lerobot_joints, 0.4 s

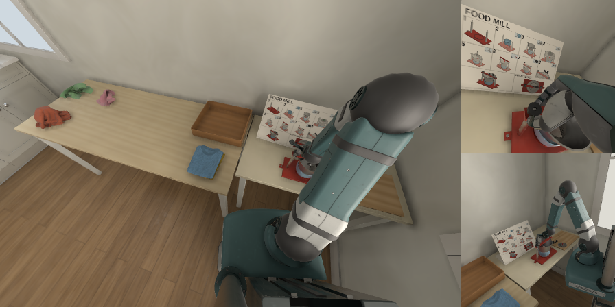R joints 26 26 138 -24 31, 484 -170 178, 26 22 -94, 65 -76 0, 14, tips 12 26 124, 15 66 125, 7 45 63. Torso joints 744. Base. Head 2 56. Camera 10 175 863, 55 2 -83, 3 -100 0
{"j1.pos": 25.6, "j2.pos": 25.7, "j3.pos": 137.5, "j4.pos": -24.4, "j5.pos": 30.7, "grip.pos": 15, "thumb_x.pos": 11.9, "thumb_y.pos": 25.8, "thumb_z.pos": 124.0, "index_x.pos": 14.9, "index_y.pos": 65.5, "index_z.pos": 125.0, "middle_x.pos": 6.5, "middle_y.pos": 44.6, "middle_z.pos": 63.3, "t1.pos": 744.1, "forward.pos": 0.0, "left.pos": 0.0, "turn_left.pos": 0.0, "pan.pos": 1.6, "tilt.pos": 56.4}

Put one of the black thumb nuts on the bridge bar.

{"j1.pos": 25.7, "j2.pos": 25.9, "j3.pos": 137.6, "j4.pos": -24.8, "j5.pos": 31.4, "grip.pos": 23, "thumb_x.pos": 11.6, "thumb_y.pos": 20.7, "thumb_z.pos": 124.1, "index_x.pos": 14.9, "index_y.pos": 69.8, "index_z.pos": 125.0, "middle_x.pos": 6.5, "middle_y.pos": 44.7, "middle_z.pos": 63.9, "t1.pos": 744.1, "forward.pos": 0.0, "left.pos": 0.0, "turn_left.pos": 0.0, "pan.pos": 1.6, "tilt.pos": 56.4}
